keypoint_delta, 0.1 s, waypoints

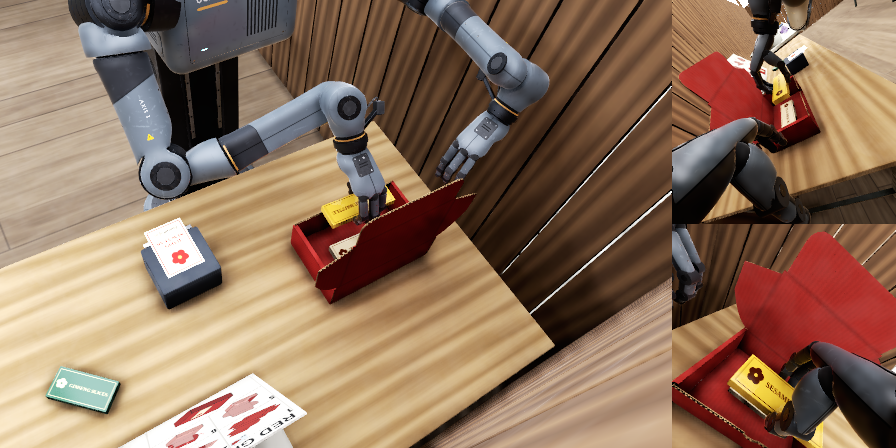R 187 918 626, -1 100 0, 53 0 -85, 45, tips 17 13 124, 26 74 125, 6 74 125, -15 73 121. L 407 919 756, 1 100 1, 68 -1 73, 87, tips 17 5 124, 28 -98 125, 6 -99 124, -17 -99 121. Base. Camera 1055, 12 84 52, 99 -14 0

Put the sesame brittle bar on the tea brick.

R519536472507501486492500511t501521497i499489498m500493498r500497499 L499500500504500501497499495t500500500i500500500m500499500r500500500 B500500500
